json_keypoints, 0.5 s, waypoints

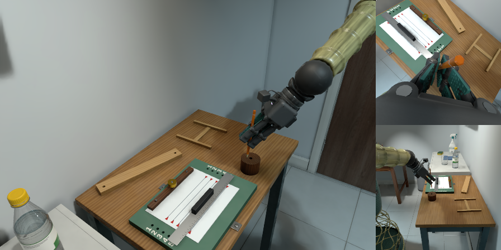R 599 44 918, 49 38 -79, 55 -83 -6, 6. Base. Camera 308 639 1375, 56 -63 -53, -77 -64 -4
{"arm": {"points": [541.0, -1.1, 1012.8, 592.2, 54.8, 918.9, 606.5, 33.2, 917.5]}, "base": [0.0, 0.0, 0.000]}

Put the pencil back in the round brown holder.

{"arm": {"points": [527.6, -18.9, 996.8, 592.8, 22.1, 904.2, 601.1, 3.9, 904.1]}, "base": [-0.1, 0.0, 0.000]}
